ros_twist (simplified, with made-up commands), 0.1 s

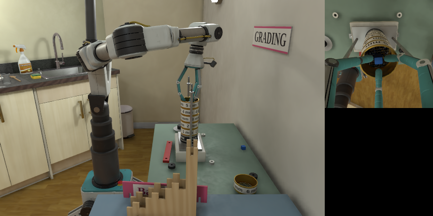R 478 -290 253, -14 -8 -99, -53 -84 14, 27, tips 0 -21 200, 17 10 199, -17 10 200. Base. Camera 355 -1303 569, 0 95 -33, 100 -1 -2

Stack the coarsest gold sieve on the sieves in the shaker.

twist: {linear: {x: 0.000, y: 0.000, z: 0.070}, angular: {x: 0.00, y: 0.00, z: 0.00}}
gripper: {position: 0.028}
thumb: {thumb_x: 0.000, thumb_y: 0.000, thumb_z: 0.000}
index: {index_x: 0.000, index_y: 0.000, index_z: 0.000}
middle: {middle_x: 0.000, middle_y: 0.000, middle_z: 0.000}
cmd_vel: {linear: {x: 0.000, y: 0.000}, angular: {z: 0.00}}
